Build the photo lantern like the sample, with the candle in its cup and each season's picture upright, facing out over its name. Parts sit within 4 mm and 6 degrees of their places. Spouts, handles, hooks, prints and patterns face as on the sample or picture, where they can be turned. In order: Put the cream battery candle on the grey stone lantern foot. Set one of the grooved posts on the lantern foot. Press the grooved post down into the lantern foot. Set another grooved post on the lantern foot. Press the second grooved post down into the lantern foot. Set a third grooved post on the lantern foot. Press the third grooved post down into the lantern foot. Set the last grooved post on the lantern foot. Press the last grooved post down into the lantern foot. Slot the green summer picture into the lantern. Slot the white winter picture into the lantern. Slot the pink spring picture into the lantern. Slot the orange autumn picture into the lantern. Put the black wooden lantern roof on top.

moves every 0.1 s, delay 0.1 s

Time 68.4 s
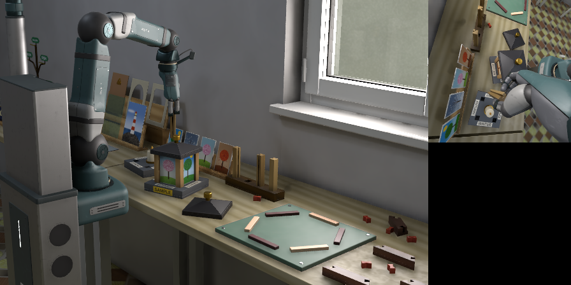C515 R459613792491580560513560421012t517545620i523571598m505573603e414539706

R455507526500483500500
R457512525500482500500
R459519524500482500500
R465531520500483500500
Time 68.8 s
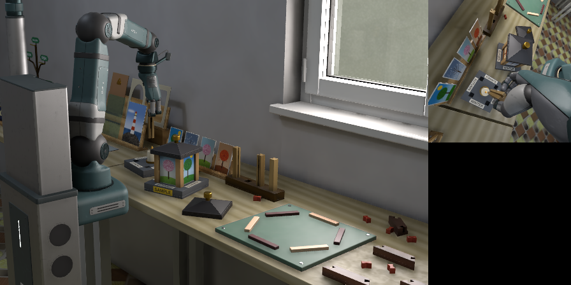C515 R439617803475580555533560427012t517545620i523571598m505573603e413540710

R474539515500484500500
R485536509500488500500
R494529504501494500500
R499519501501498500500
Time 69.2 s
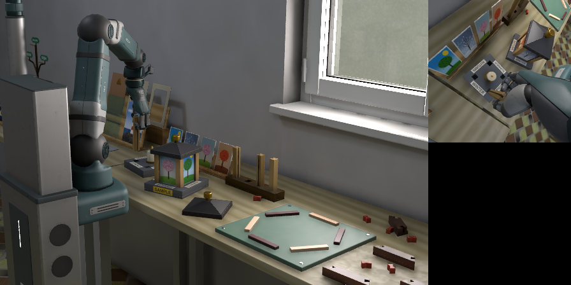C515 R426632809463580548548560436012t517545620i523571598m505573603e413542718

R500511500
R500506500
hold
hold
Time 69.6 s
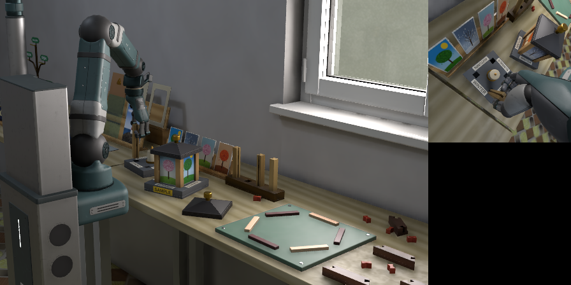C515 R426637810463580548550560438012t517545620i523571598m505573603e413542721

hold
R501501499498500500500
R503502499497499501500
R503504500497499501500
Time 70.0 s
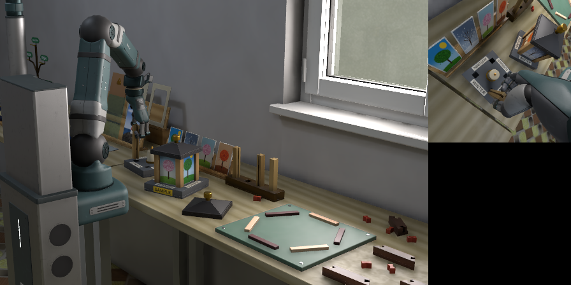C515 R426638809462580546550559437012t517545620i523571598m505573603e413543721

R502504500
R501505500498500500500
R500505500
R498505501500500500500
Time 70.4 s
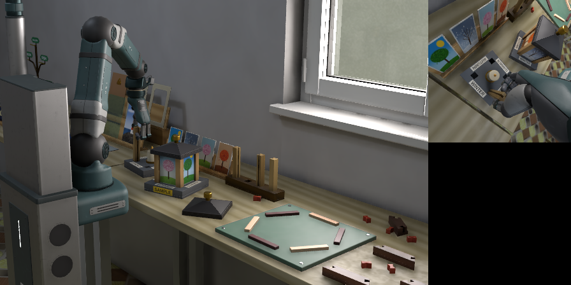C515 R427640809461582543550558435012t517545620i523571598m505573603e414543724

R496504500
R497505500
R499506501
hold
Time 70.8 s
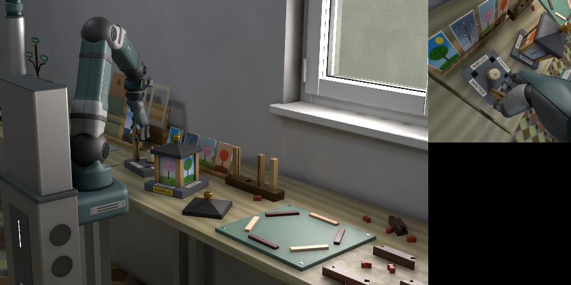C515 R426642810462582543550558435012t517545620i523570597m505572603e414544724

R500501500
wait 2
Rt499490503i500499500m500499500
Rt501490503
Rt503490503i500501500m500501500
Rt500490503i500501500m500501500
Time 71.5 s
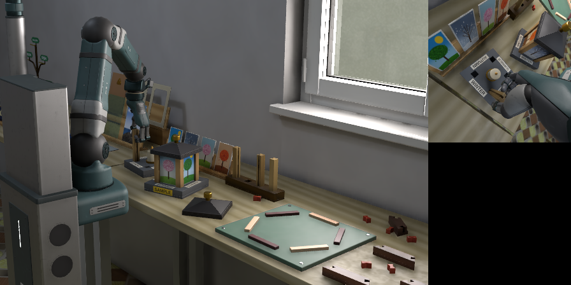C515 R426642810462582543550558435017t516539622i523569597m505572603e414544725

Rt498491502
Rt497493501
Rt498495500
Rt499499500
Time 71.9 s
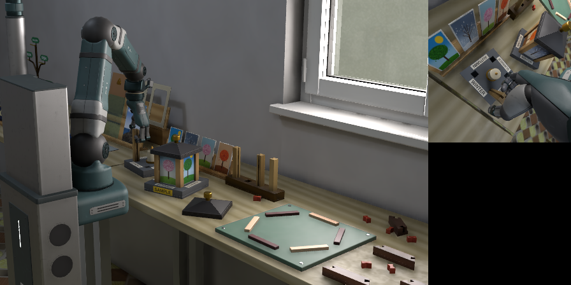C515 R426642810462582543550558435029t516528625i523570597m505573603e414544725

Rt499501500
Rt500502500
Rt500502500
hold
R500498499
R501487498
R501475498
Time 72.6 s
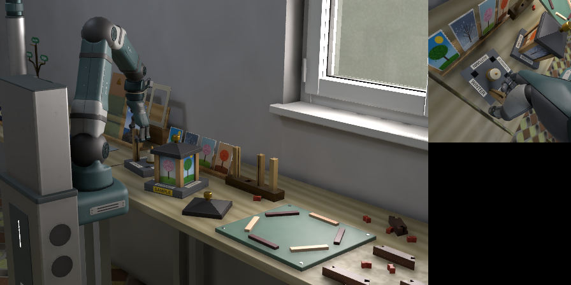C515 R426642809462582543550558435028t515528625i523570597m505573603e414544725

R497469506502500500500
R492471515503500499500
R490485518503500499500
R492500516
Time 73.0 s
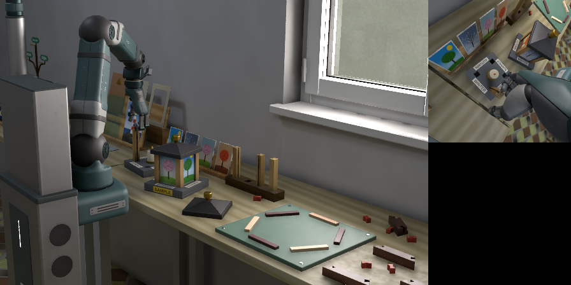C515 R425630812462581545550559437028t515528625i523570597m505573603e413543721

R496507510
R499509503
R501509499
R502510498
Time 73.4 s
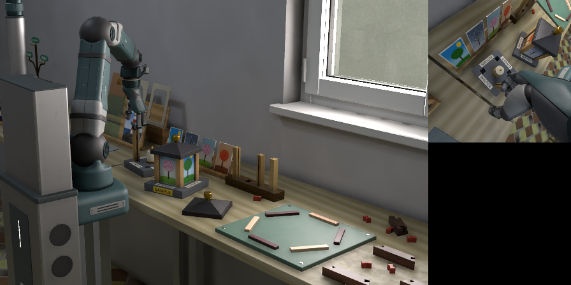C515 R422632817462580546550560438028t515528625i523570597m505572603e412544725

R502512499m500501501
R501511499
R501511498
R502512498
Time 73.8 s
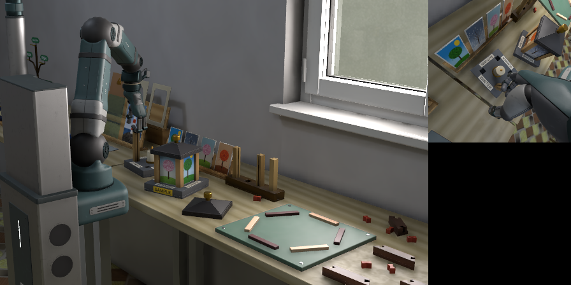C515 R423635816462580546550560437026t515528625i523570597m505569601e413544726

R501511500
hold
hold
R498495503502501500500
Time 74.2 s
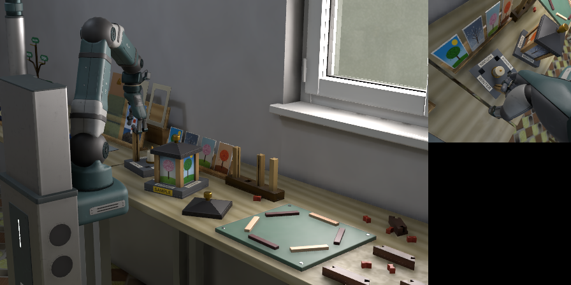C515 R423636815462580546550559437024t515528625i523570597m505564598e413544726

R499483502502503500500
R513478492502508500500
R532481478501514500500
R545490470501517500500
